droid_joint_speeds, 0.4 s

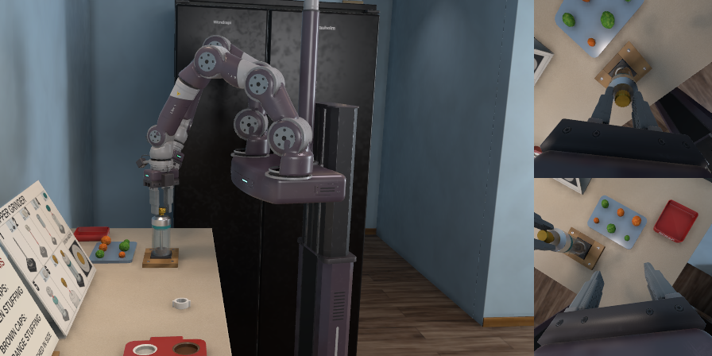R joints 24 -8 56 113 80 20 49, 360 -241 1078, 36 21 -91, 50 -87 0, 72. L joints -37 30 28 92 0 30 152, 377 -51 1040, -1 0 -100, -91 -42 1, 35. Torso joints 866. Base. Camera 608 1653 1456, -31 -93 -18, -95 31 4

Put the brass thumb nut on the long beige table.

[0.00, 0.00, 0.00, 0.00, 0.00, 0.00, 0.00, 0.23, -0.01, -0.01, 0.01, 0.00, -0.04, 0.00, -1.99, 0.63, 0.000, 0.000, 0.000, 0.000]
